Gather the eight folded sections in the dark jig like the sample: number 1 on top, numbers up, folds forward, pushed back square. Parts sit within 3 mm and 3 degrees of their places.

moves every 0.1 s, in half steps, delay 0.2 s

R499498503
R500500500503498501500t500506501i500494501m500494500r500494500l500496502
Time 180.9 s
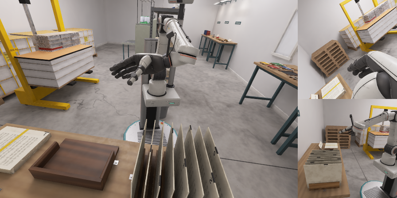C531 R474555387427542446441503581136t521485675i530648677m506649678r482650673l460647646e527508495

R504502498504494503500t500511501i500489501m500488500r500488500l500492504
R511502494508488507500t500511501i500488501m500488500r500488500
R514504493514482509500t500512500i500489500m500488500r500488500
R519506488517478511500t500512500i500489500m500488500r500488500l501497502
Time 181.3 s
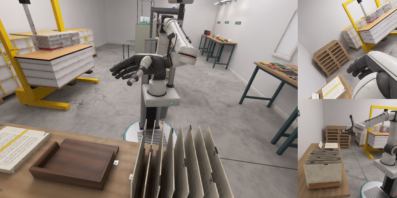C531 R475555386428542444439500579126t521493677i530639678m506641678r482641673l460641649e527508495

R520506487520476512500t500512500i500489500m500488500r500488500l501496502
R522506486521474514500t500513500i500489500m500488500r500488500
R521506484521472514500t500512500i500489500m500488500r500488500l500494503
R521506484521474514500t500511500i500489500m500488500r500488500l500493503
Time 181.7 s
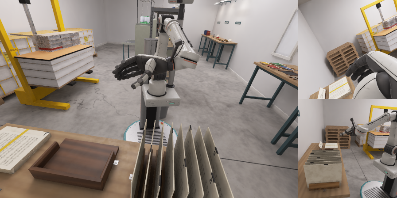C531 R480557383434544438427484566097t521507677i530626678m506626678r482626673l461637651e528508498

R522506486521474514500t500510500i500489500m500488500r500488500l500491503
R523506483521474514500t500509500i500488500m500488500r500488500l500489502
R523506483521474514500t500509500i500488500m500488500r500488500l500488501
R523506483521474514500t500509500i500487500m500488500r500488500l500488500
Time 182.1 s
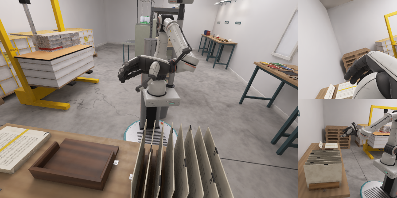C531 R485559379442548434418465546069t521521677i530612678m506611678r482611673l461627655e527507502

R523506483521472514500t500509500i500487500m500488500r500488500l500490500
R523508483521472514500t500509500i500487500m500488500r500488500l500490500
R522508486521474514500t500510500i500486500m500488500r500488500l500489500
R523506483521474514500t500510500i500493500m500495500r500495500l500490500
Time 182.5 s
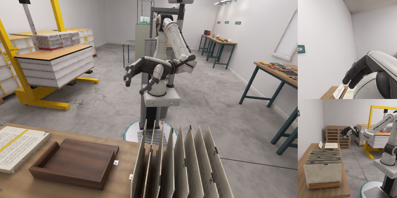C531 R491560374451553431416450522043t521532677i530595678m506596678r482596673l461612655e526507506

R523506483519474515500t500511500i500495500m500494500r500495500l500489500
R523506483519474515500t500503500i500498500m500499500l500488500
R523506483521474514500t500506498i500493498m500495499l500487500
R523506483522474516500t500502500i500499500m500498500l500498500
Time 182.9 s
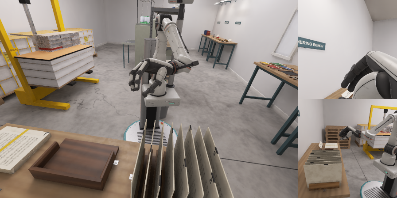C531 R497563370458558431421439496021t521544677i530585679m506586678r482587673l461598655e525506510

R524508485520474517500t500504500i500501500m500499500l500497500
R524506485519474515500l500498500
R525506483519474515500t500504499i500498499m500499499
R523506483519474515500t500501500i500500499m499500500
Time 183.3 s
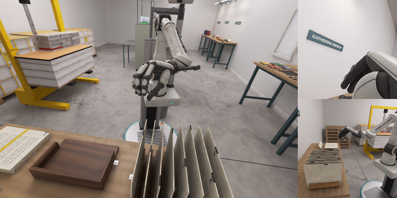C531 R503565366463565433433432471015t522547676i530583678m506584678r482585673l461591656e524506514

R523506483520474517500i500501500m499500500
R523506483518474518500i500502501m500501501
R523506483517472516500m501500500
R523504483517472516500
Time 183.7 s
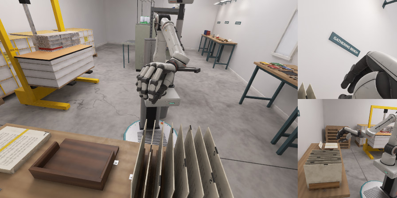C531 R508567362467570437450431449014t522549676i530584678m505584678r482585673l461588655e524507516

R524504485517472516500
R524506485517474516500
R523506483516474517500
R523508483516472517500
